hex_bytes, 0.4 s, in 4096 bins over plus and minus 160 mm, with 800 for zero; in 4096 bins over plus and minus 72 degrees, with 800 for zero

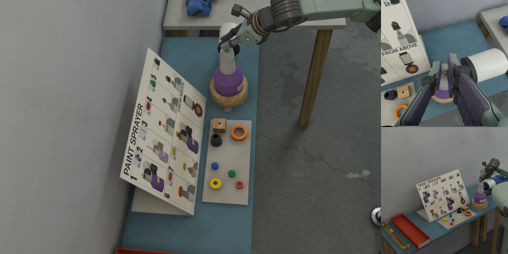R 3 887 828, -62 73 29, 43 0 90, 10. Base. Camera 1143, -11 85 52, 99 12 0

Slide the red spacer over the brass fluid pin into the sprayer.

8087FF7FA800800800D55800800800
